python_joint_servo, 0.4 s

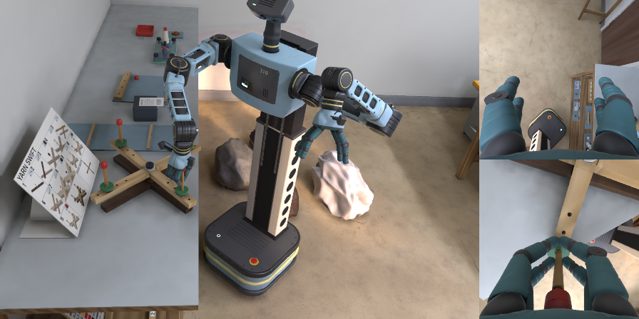R joints 91 -1 -104 57 -87 84 44, 538 6 145, 3 -13 -99, -97 -24 0, 0, tips 19 -6 131, 19 7 131, -19 11 131, -19 -14 131. L joints 137 91 -96 115 -97 110 -23, 402 471 435, 42 24 -88, 73 -67 16, 112, tips 19 66 131, 19 -66 131, -19 -66 131, -19 66 131. Torso joints 756. Base. Camera 1364 913 1196, -63 -48 -61, -65 75 7
right.servo_j([1.584, -0.024, -1.820, 0.989, -1.519, 1.464, 0.769])
right.gripper.move(0.000)
right.move_thumb(0.019, -0.006, 0.131)
right.move_index(0.019, 0.007, 0.131)
right.move_middle(-0.019, 0.011, 0.131)
right.move_ring(-0.019, -0.014, 0.131)
left.servo_j([2.386, 1.590, -1.670, 1.999, -1.700, 1.912, -0.403])
left.gripper.move(0.112)
left.move_thumb(0.019, 0.066, 0.131)
left.move_index(0.019, -0.066, 0.131)
left.move_middle(-0.019, -0.066, 0.131)
left.move_ring(-0.019, 0.066, 0.131)
torso.move(0.756)
base.move(0.000, 0.000, 0.000)

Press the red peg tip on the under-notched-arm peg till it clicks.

right.servo_j([1.555, -0.125, -1.855, 0.861, -1.535, 1.499, 0.746])
right.move_thumb(0.019, -0.003, 0.129)
right.move_index(0.019, 0.003, 0.129)
right.move_middle(-0.019, 0.006, 0.129)
right.move_ring(-0.019, -0.008, 0.129)
